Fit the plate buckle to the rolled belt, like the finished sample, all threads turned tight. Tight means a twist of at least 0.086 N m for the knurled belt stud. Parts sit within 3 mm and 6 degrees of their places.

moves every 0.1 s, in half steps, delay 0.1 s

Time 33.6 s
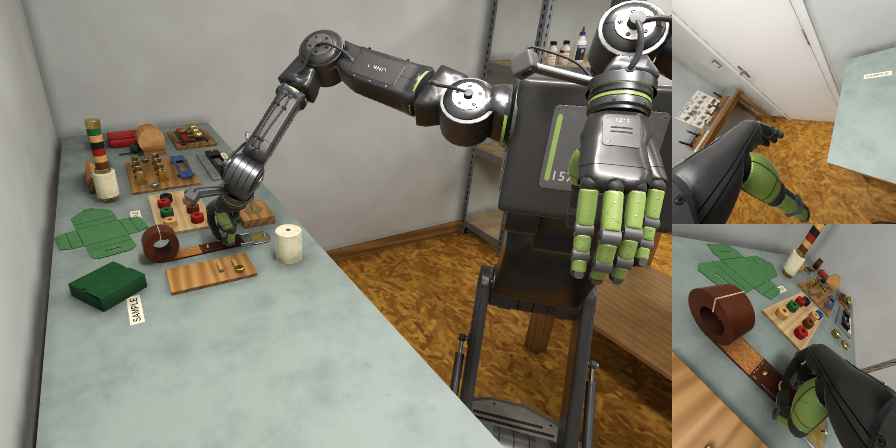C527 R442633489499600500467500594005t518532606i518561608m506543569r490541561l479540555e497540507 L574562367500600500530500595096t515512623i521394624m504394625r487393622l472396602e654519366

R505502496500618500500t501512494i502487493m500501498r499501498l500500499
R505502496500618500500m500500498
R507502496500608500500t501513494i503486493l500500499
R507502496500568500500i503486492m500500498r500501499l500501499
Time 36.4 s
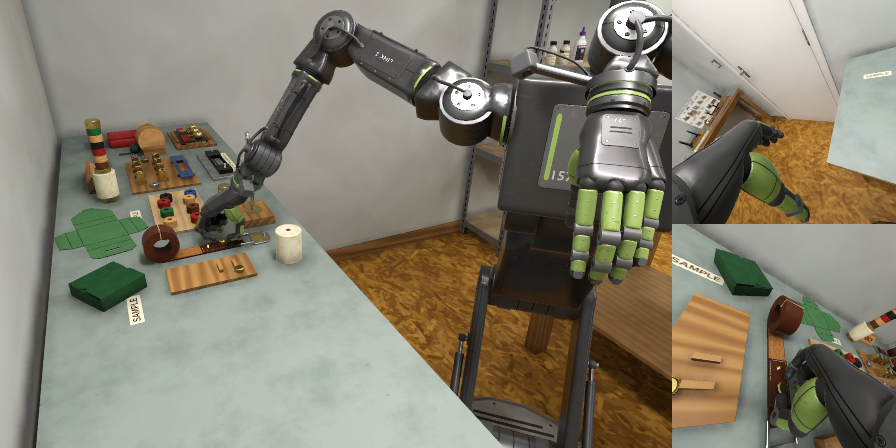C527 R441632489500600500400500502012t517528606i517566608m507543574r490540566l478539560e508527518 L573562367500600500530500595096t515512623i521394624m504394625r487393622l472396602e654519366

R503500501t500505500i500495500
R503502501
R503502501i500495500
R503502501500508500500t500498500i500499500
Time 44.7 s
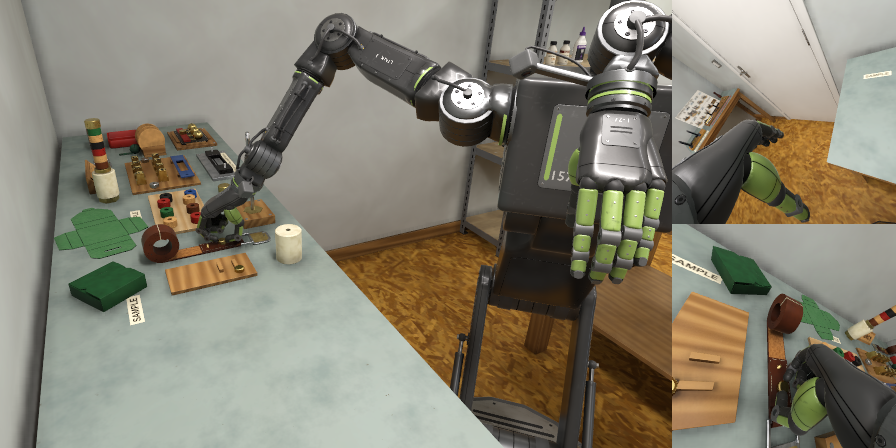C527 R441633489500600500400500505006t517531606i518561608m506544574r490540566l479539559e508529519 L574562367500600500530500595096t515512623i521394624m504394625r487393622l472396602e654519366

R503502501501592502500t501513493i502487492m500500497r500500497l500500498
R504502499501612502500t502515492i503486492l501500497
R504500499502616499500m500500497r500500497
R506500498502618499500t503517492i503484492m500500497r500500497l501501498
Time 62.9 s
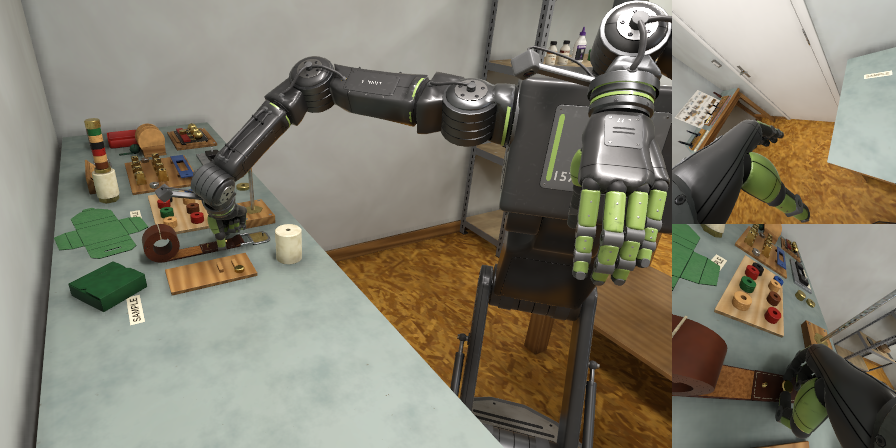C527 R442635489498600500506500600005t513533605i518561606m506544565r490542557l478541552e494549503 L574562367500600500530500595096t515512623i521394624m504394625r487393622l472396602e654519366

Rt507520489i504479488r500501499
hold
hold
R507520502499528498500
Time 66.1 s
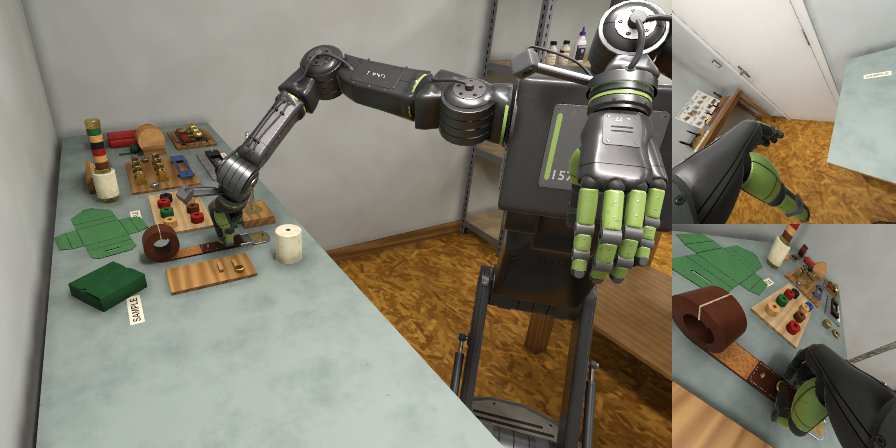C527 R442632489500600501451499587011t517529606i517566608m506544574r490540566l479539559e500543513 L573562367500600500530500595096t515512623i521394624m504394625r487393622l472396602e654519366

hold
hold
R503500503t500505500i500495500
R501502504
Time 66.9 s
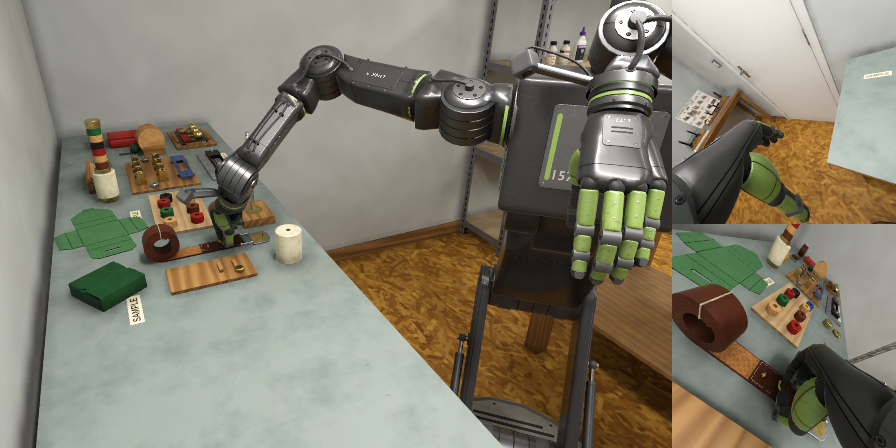C527 R442633490500600500451500587007t517530606i518560608m506543574r490540566l479539559e500543513 L573562367500600500530500595096t515512623i521394624m504394625r487393622l472396602e654519366

R502508499i501497498m500500498r500500498
R502510499t501505498i501495498m500500497l500500498
R502510499r500500498
R502512499t500505498i500494498m500500498l501500498
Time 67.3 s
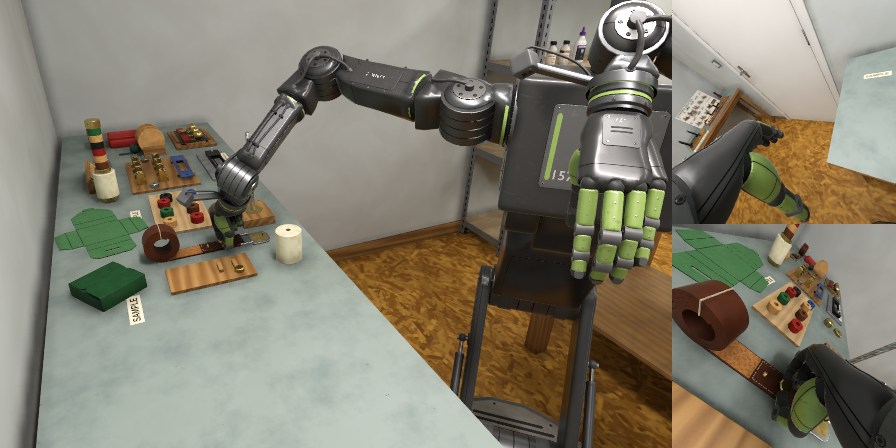C527 R442635490500600500451499587005t518532606i518561607m506543571r490540563l478539557e500543512 L574562367500600500530500595096t515512623i521394624m504394625r487393622l472396602e654519366

R502514499i501493498m500500498r499500498
Rt500505498l500501499
Rt501506498i501492498l500501499
hold
R503514501499504498500t501508497i501491497m500500499r500501499
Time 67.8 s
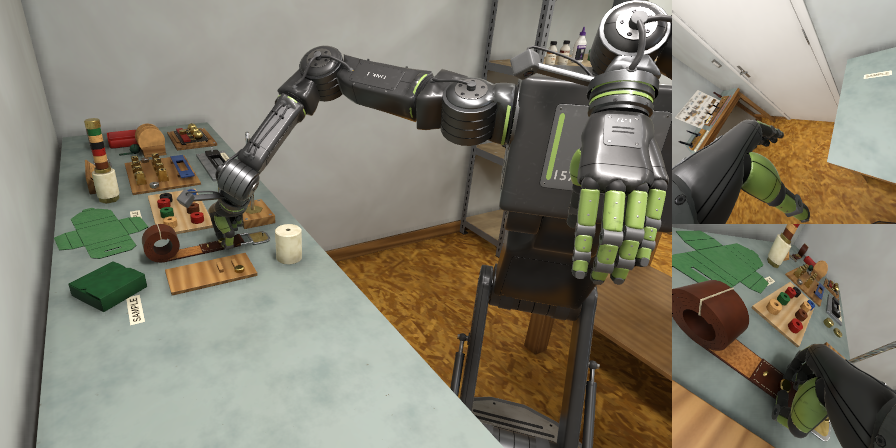C527 R442635490499600500451499587005t517532605i518561607m506543570r490540562l479540556e499544512 L574562367500600500530500595096t515512623i521394624m504394625r487393622l472396602e654519366

R503516501499526498500
R504516501499548498500t502509496i502490496m500500499r500501499l500500499
R504518501500560500500
R504516501499564498500t502510496i502488496m500500499r500500499
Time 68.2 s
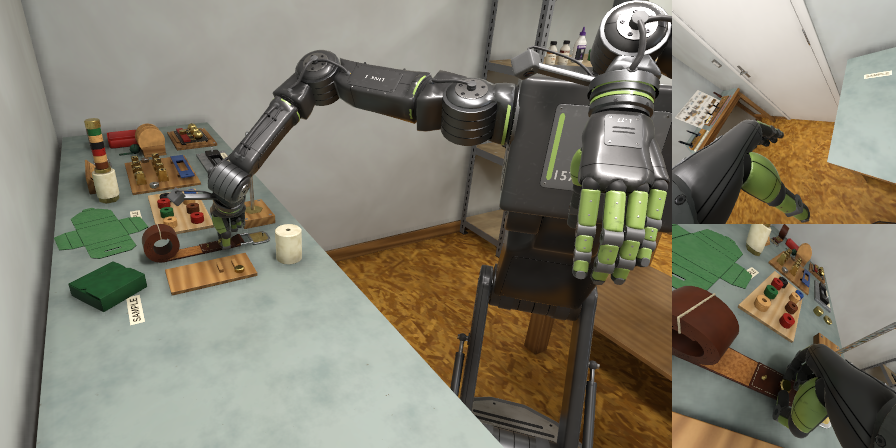C527 R442635489499600500485500599005t516532605i519561606m506544568r490541561l478540555e496546508 L574562367500600500530500595096t515512623i521394624m504394625r487393622l472396602e654519366

R504516501499564498500
R504516501499558498500t503511495i501487495m500501499r500500499l501500499
R506516500499536498500
R506516500499514498500t505512495i502486495m500500499r500501499
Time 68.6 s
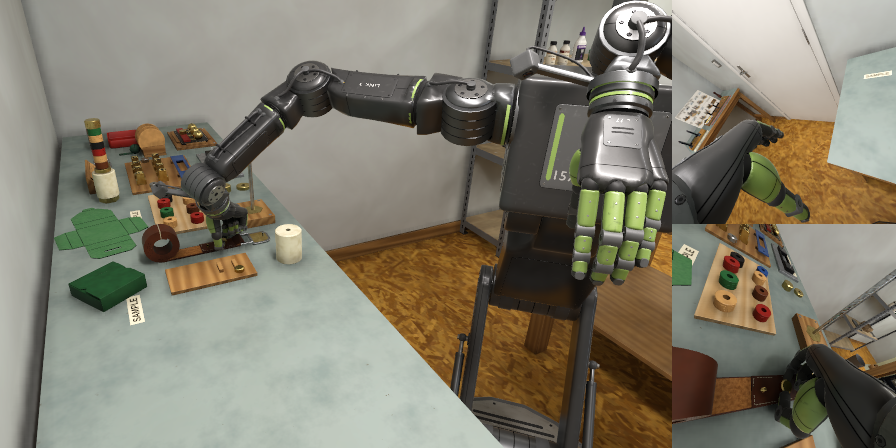C527 R442635489499600500516500599005t514533605i518561606m506544567r490541560l479540554e493550501 L574562367500600500530500595096t515512623i521394624m504394625r487393622l472396602e654519366

hold
Rt506513494i503485494m500500499r500500499
R506516500499506498500
R504518501500528500500t504515493i500484493m500500499r500500499l500501499
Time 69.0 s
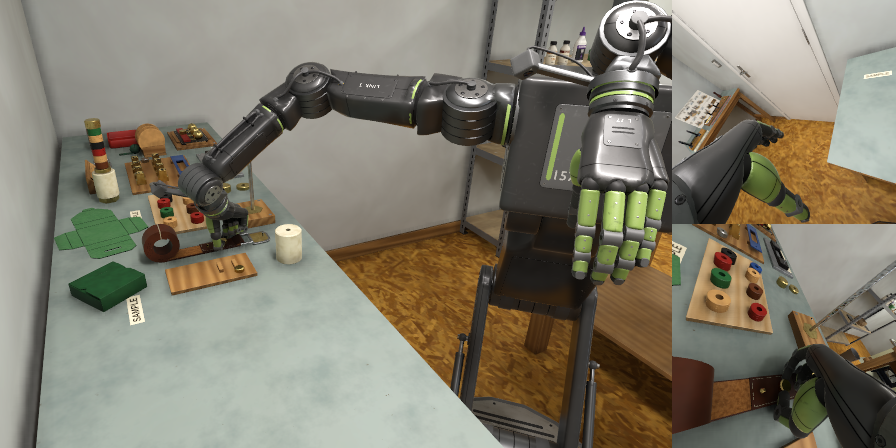C527 R443635489499600500522500597005t517532605i525560606m506544566r490542559l479540554e493550501 L574562367500600500530500595096t515512623i521394624m504394625r487393622l472396602e654519366

R500518500500546500500
R501518502499536498500
Rt505516492i498483492m500500499r500501499l500500499
hold
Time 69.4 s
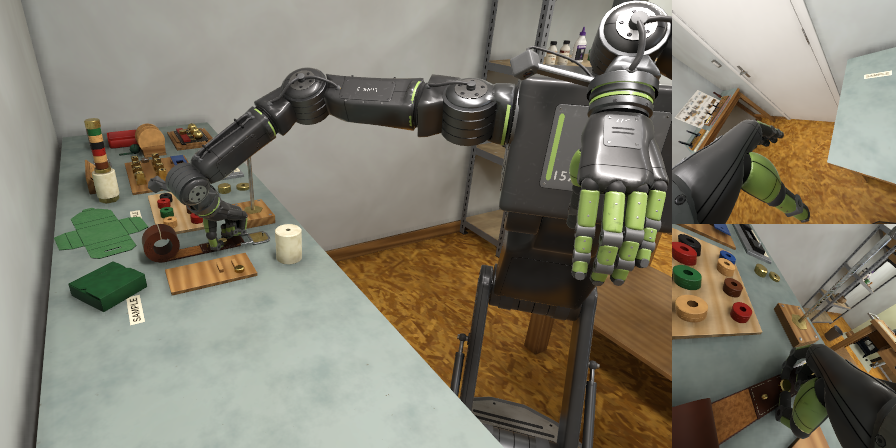C527 R442635489499600501541500591004t513533605i521561607m506544565r490542558l478541553e491552497 L574562367500600500530500595096t515512623i521394624m504394625r487393622l472396602e654519366

Rt507517491i500482490m500501499
R508518499497498499500t505513494i501486493
R508518499497486497500t502505498i501495498m500500501
R509516501497474497500t499499500i501501500m500499501
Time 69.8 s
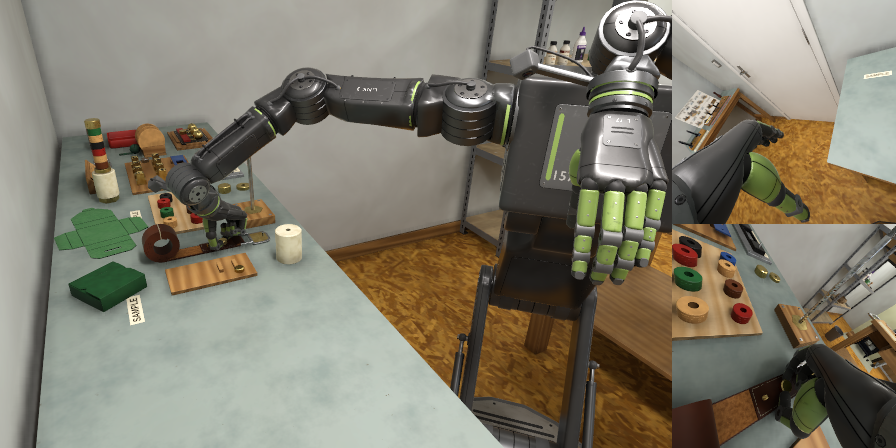C527 R442635489499600501537500593005t515533605i521561606m506545565r490543558l478541552e492552498 L574562367500600500530500595096t515512623i521394624m504394625r487393622l472396602e654519366

R505514503497480499500t498496500i500503500
R505508503499492498500t497494501i500505501
R503496503t499492503i499508503m500500504r500500502l500499503
R503484501t501492503i498509503m500500506r500498506
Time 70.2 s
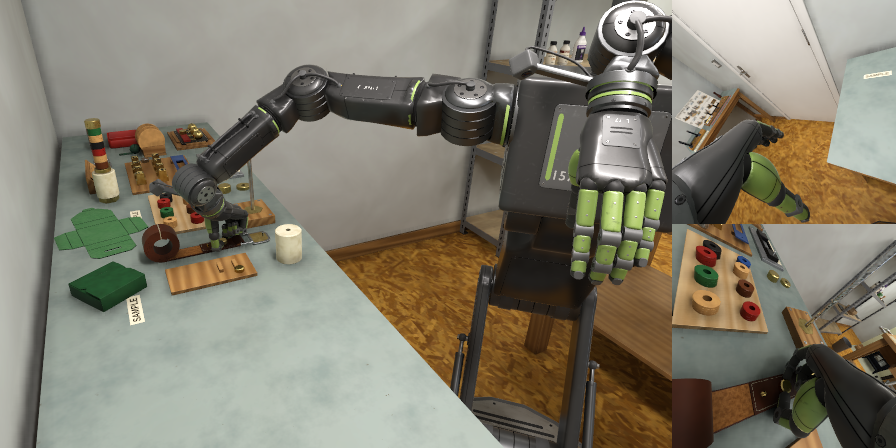C527 R442635490500600500528499596013t514527606i520567607m506544568r490542559l478540554e492551500 L573562367500600500530500595096t515512623i521394624m504394625r487393622l472396602e654519366

R504476501t502493503i497507503m500500506
R504472501t502499501i497501501m500500504r500500503l500500502
R504480501t502502500i499499500m500500503r500500502
Ri499498499r500500502l501500502
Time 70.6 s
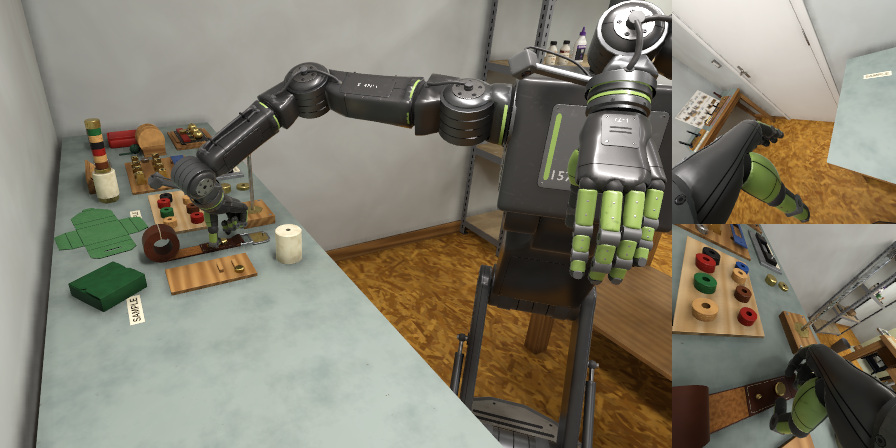C527 R443631489500600500528500596018t516524607i517570608m506544573r490541564l478540556e493549502 L574562367500600500530500595096t515512623i521394624m504394625r487393622l472396602e654519366

Ri500499499
Rr500499501l500500502
Ri500499500r500499501
Rl500500501
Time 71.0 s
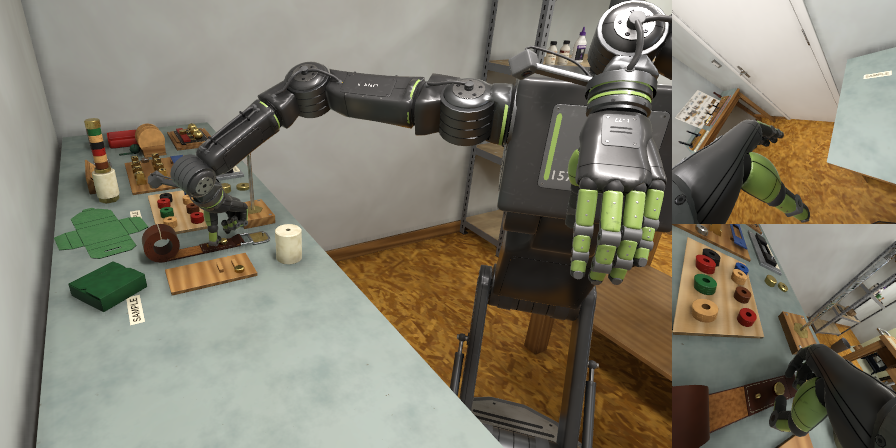C527 R443631489500600500528500596016t517525607i517569608m506544574r490540566l478540558e493549502 L573562367500600500530500595096t515512623i521394624m504394625r487393622l472396602e654519366

R503500501500476500500t500501499i500498499l501499501e507500515
R501506504498432501500t500509497i501492497m500500498r500501498l501499499
R499508504498402501500t500503499i500497499m499500500r500501500l501499501
R501504504500396500500t501509497i501492497m500500498r500500498l500500499
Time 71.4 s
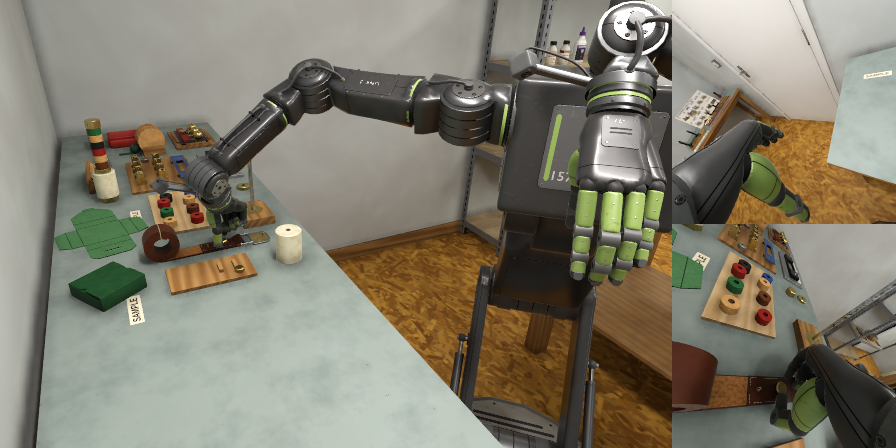C527 R442632490500600500485500599008t517531605i518563606m506544573r490541565l479539558e497546508 L573562367500600500530500595096t515512623i521394624m504394625r487393622l472396602e654519366

R502500499500418500500t500497502i499503502m500500501r500500501l500500501e529480543
R502498499500460500500t500497501
Rt500495502m500500502
hold
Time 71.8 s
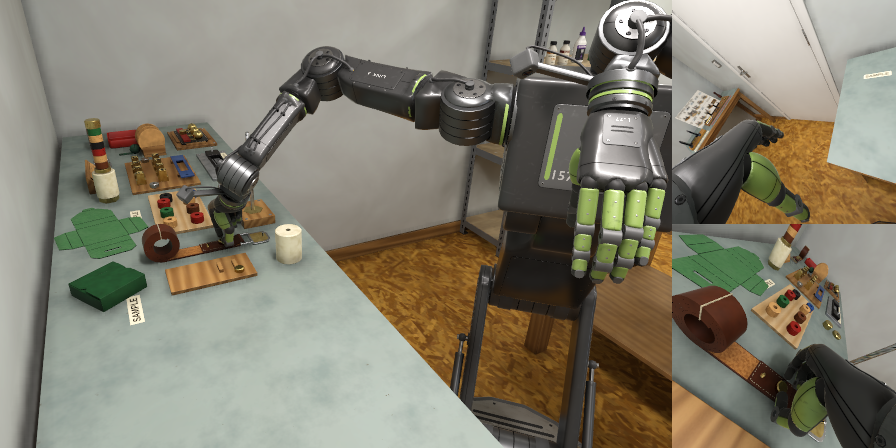C527 R442632490500600500449500586011t517529606i517566608m506543574r490541566l479539559e501544514 L574562367500600500530500595096t515512623i521394624m504394625r487393622l472396602e654519366

hold
R503500501t500505500i501495500
R503502501
R503502501i501495500
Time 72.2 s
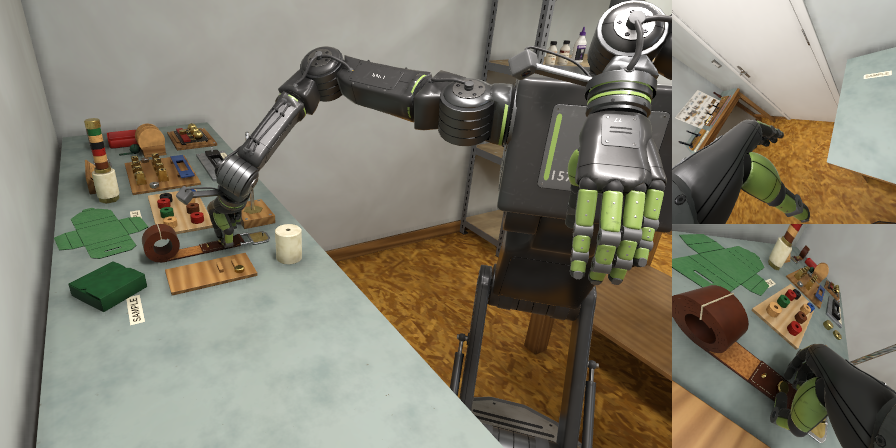C527 R442633490500600500450500586006t517532606i518562608m506543574r490541566l479539559e501544514 L574562367500600500530500595096t515512623i521394624m504394625r487393622l472396602e654519366

R501502502t500497500i500495500
R501502504t500497500i500499500
R503504501t500502499i500497498m500500499r500500499l500500499
R503506501t501505498i501497498m500500498r500500498
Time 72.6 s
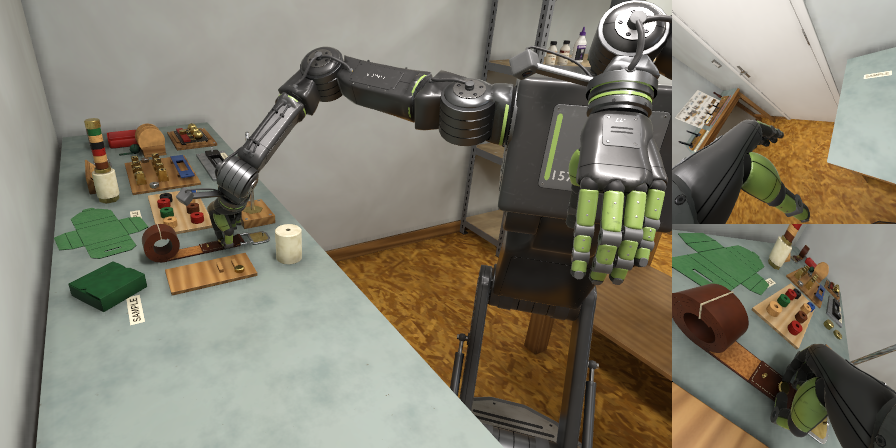C527 R442634490500600500450500587006t517530606i518560607m506543574r490541565l479539559e500544514 L573562367500600500530500595096t515512623i521394624m504394625r487393622l472396602e654519366

R503508501t501506498i501496498m500500497r500500497l500500498
R503510501t500505498i501495498m500500497
R503514501t500505498r500500498l500501498
R501514502t500506498i501494498m500500498
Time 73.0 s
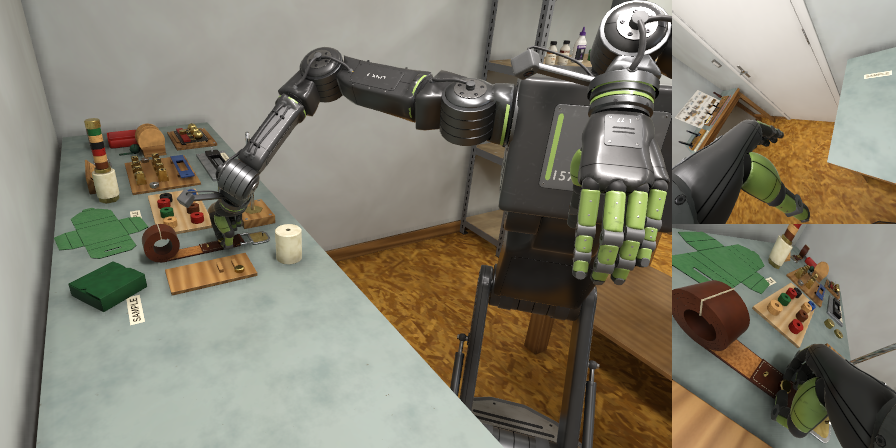C527 R442635490499600500450499587005t518532605i518561606m506543571r490540563l478539557e500544513 L574562367500600500530500595096t515512623i521394624m504394625r487393622l472396602e654519366

Ri501493498
hold
Rt500507498i501491498m500500499r500501499l501500499
R501514502499504498500
R503516501499524498500t500508497i501490497r500501498
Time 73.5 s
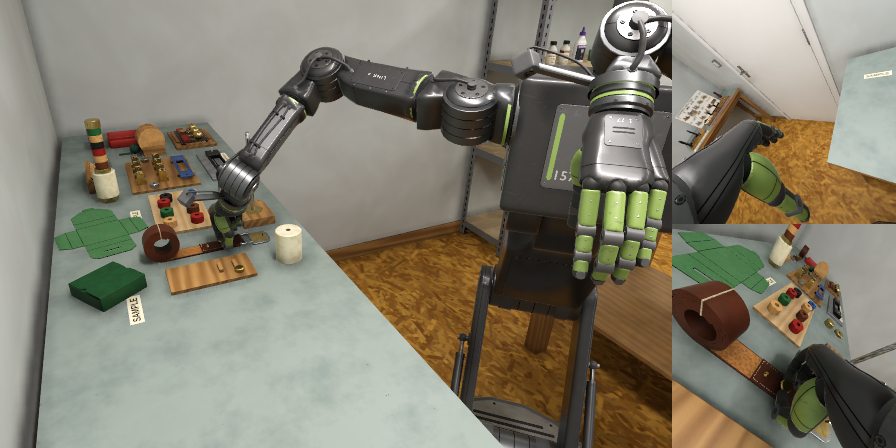C527 R442635490499600500451499587005t518532605i518561607m506544569r490541562l479540556e500544513 L574562367500600500530500595096t515512623i521394624m504394625r487393622l472396602e654519366

R503518501499548498500
R505518503499560498500t502509496i502489496m500500499l500500499
R505518503499562498500
R507518502499564498500t504511495i502487495
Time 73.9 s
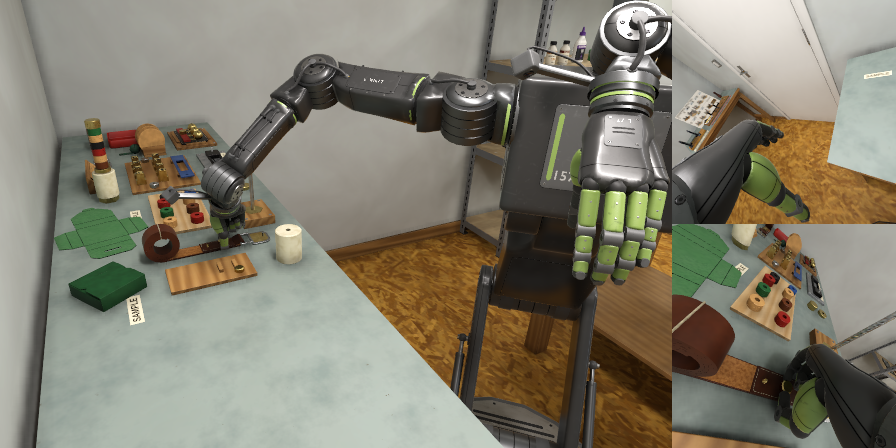C527 R442635489499600500488500599005t513532605i519561606m506544568r490542560l479540555e496548506 L574562367500600500530500595096t515512623i521394624m504394625r487393622l472396602e654519366

R507518502499560498500
R509518501501538497500
Rt508512495i501486495m500501499r499500499l500501499
R511518501499504498500
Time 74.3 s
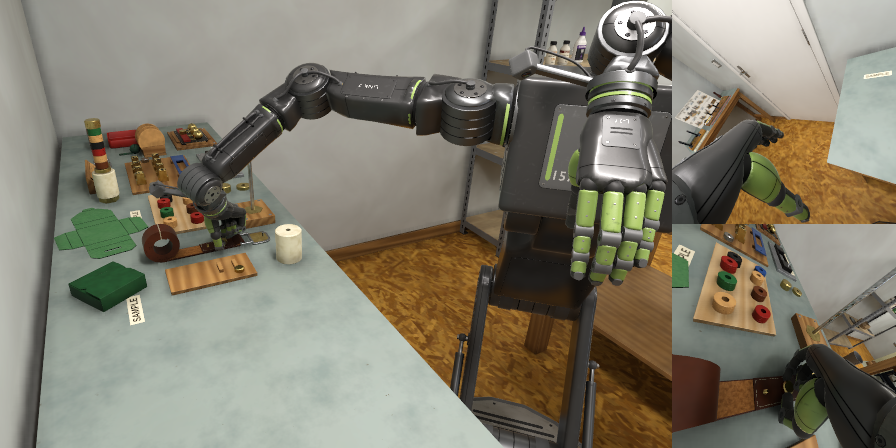C527 R441635490499600500516500599005t509533605i519561606m506544567r490542560l479541554e493550501 L573562367500600500530500595096t515512623i521394624m504394625r487393622l472396602e654519366

Rt509513494i501485494m500500498
R511518503499498498500t507510496i501488496m500500499
R511518503499476498500t503504499i501496499m500500501
R513516502499456498500t501499500i501501500m500500501
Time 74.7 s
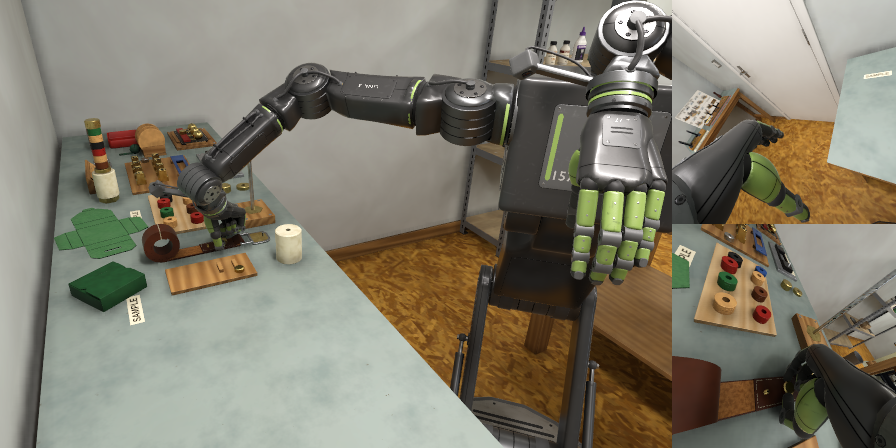C527 R441635489499600500504500600005t511533605i519562606m506544567r490542559l478541554e494550503 L574562367500600500530500595096t515512623i521394624m504394625r487393622l472396602e654519366

R509514503499466498500t498496501i500503500
R508508504t497494502i500504501
R507496502t497495502
R507484502t497496501i500504501
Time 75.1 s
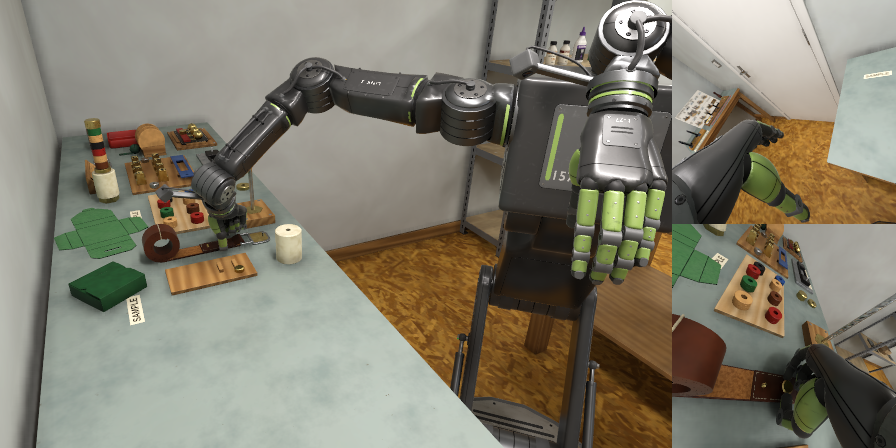C527 R442635490500600500493500600011t510529605i520565606m506544567r490542559l478541554e495548506 L573562367500600500530500595096t515512623i521394624m504394625r487393622l472396602e654519366

R506476500500498500500t498497500
R504474501t502499500i499502500m500500502r500500502l500500502
R504482499t505499501i498501501m500499505r500500503
Rt507499501i498501501m500500505r500500503
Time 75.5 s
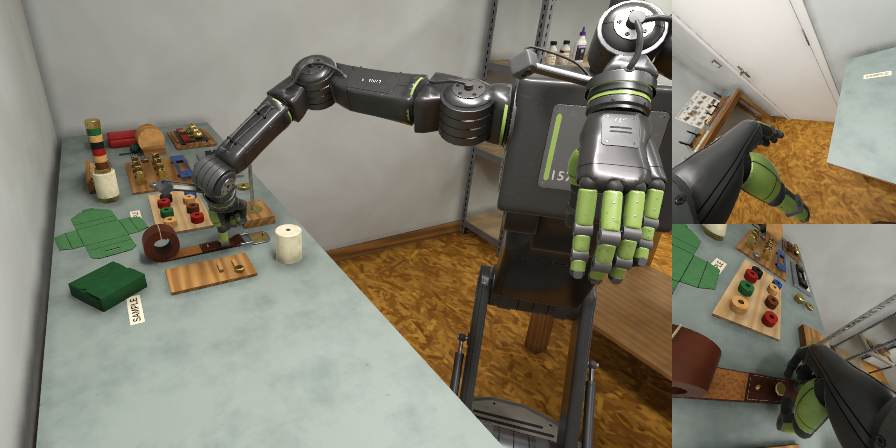C527 R443631490500600500493500600014t512526606i518568607m506543571r490541561l478541555e496547508 L574562367500600500530500595096t515512623i521394624m504394625r487393622l472396602e654519366

Ri499501501m500500504l500500502
Rt503500501r500500502
Rt502500500m500500502r500500502l500500502
Rr500500502
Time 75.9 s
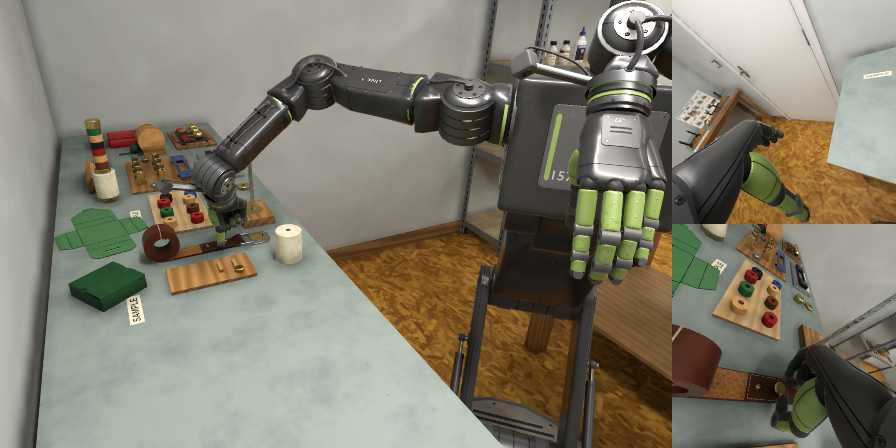C527 R442631490500600500493500600015t516526606i517568607m506544574r490541564l478541558e496547508 L573562367500600500530500595096t515512623i521394624m504394625r487393622l472396602e654519366

R503494501
R503490501r500499501l501499501
R505478496500494500500
R508464487500484500500r500499501e509496516
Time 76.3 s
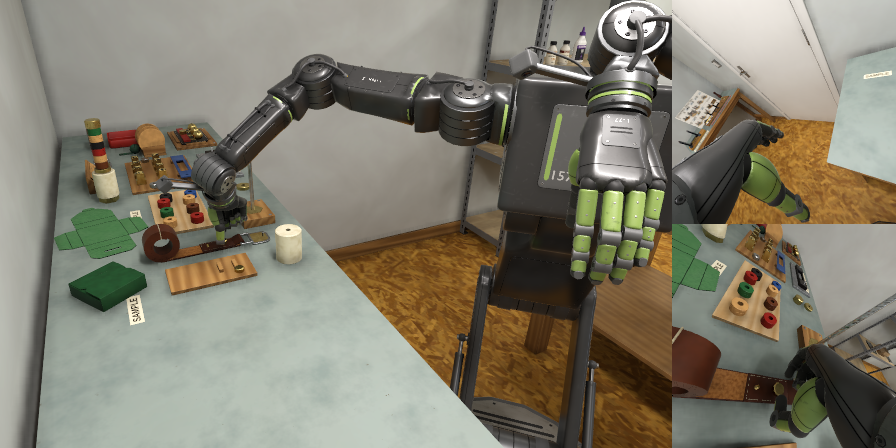C527 R443628489500600500489500599015t517526606i517568607m506544574r490541565l478540559e497546509 L573562367500600500530500595096t515512623i521394624m504394625r487393622l472396602e654519366

R515462474500468500500e514498523
R523474459500446500500l500499501
R527484452500432500500
R527492454500428500500
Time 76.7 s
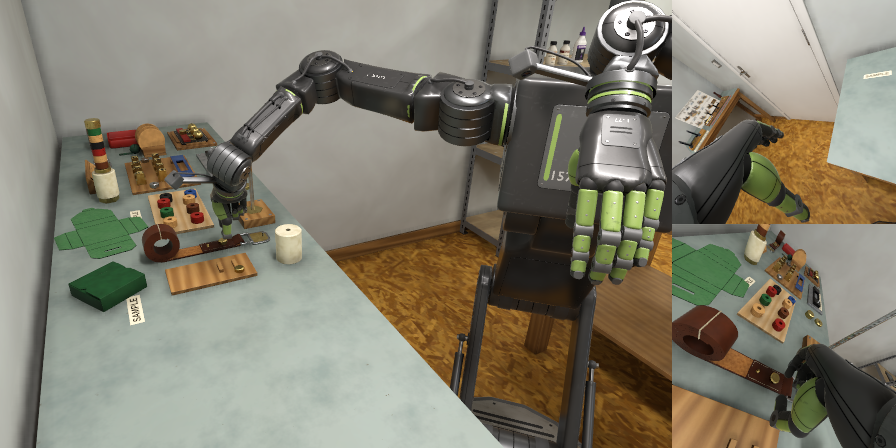C527 R447623480500600500449499586015t517526606i517568607m506544574r490540566l478539560e501544514 L574562367500600500530500595096t515512623i521394624m504394625r487393622l472396602e654519366

R525496454497426499500
R525498454497426499500l501500500
R525496454500428500500
R525498454500428500500e519488521
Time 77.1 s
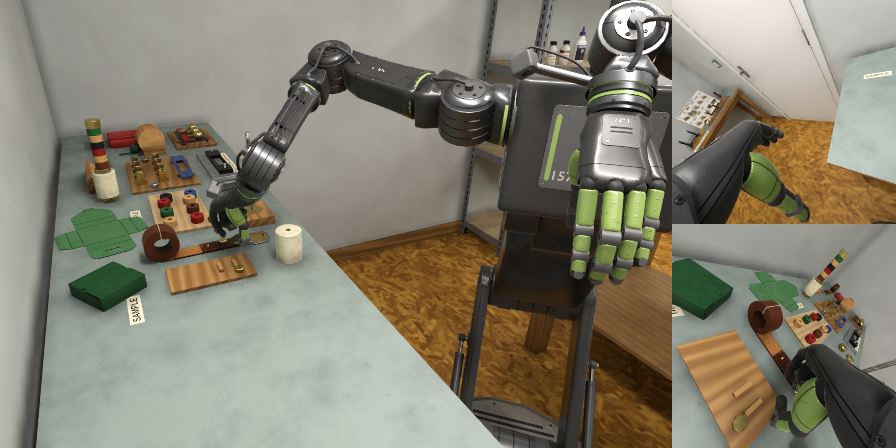C527 R452623471500600501415500552015t517526606i518568607m506544574r490540566l479539560e505540519 L573562367500600500530500595096t515512623i521394624m504394625r487393622l472396602e654519366

R527502454497430499500e519492521
R527510452497434499500
R521520462500450500500
R514528477500472500500
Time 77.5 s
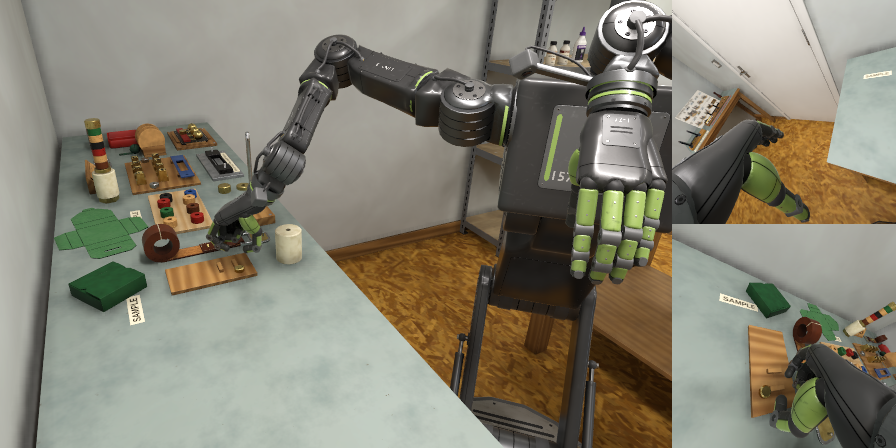C527 R456625461500600501400500507015t517526606i518568607m506544574r490540566l479539560e507538521 L574562367500600500530500595096t515512623i521394624m504394625r487393622l472396602e654519366

R508524491498490501500
R504510499498498501500
R503500501
hold
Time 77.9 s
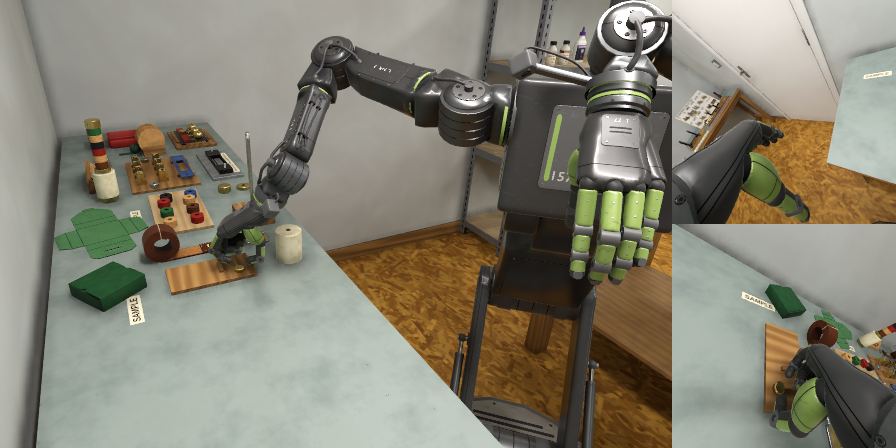C527 R457629460500600500400500502015t517526606i518568607m506544574r490540566l479539560e506539520 L573562367500600500530500595096t515512623i521394624m504394625r487393622l472396602e654519366

hold
R500500500500494500500
R498504501500488500500
R499506503500482500500
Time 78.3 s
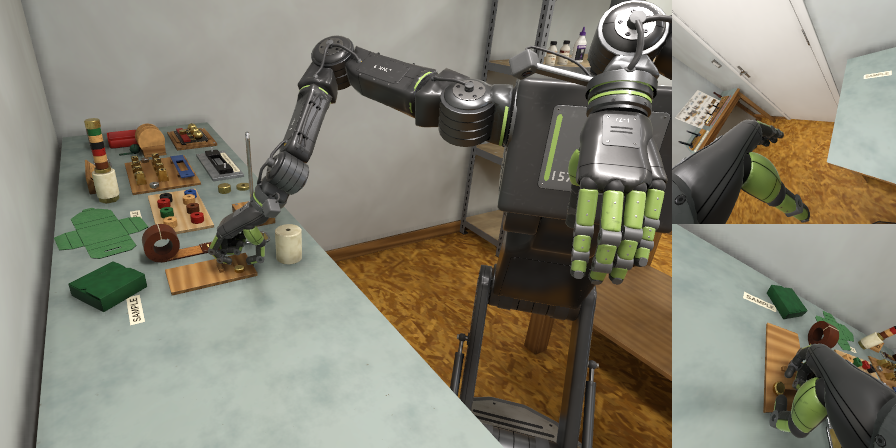C527 R457630460500600500400500496015t517526606i518568607m506544574r490540566l479539560e506539520 L573562367500600500530500595096t515512623i521394624m504394625r487393622l472396602e654519366

R501506504500476500500
R501504504500472500500
R503504501500470500500
R502506499500472500500
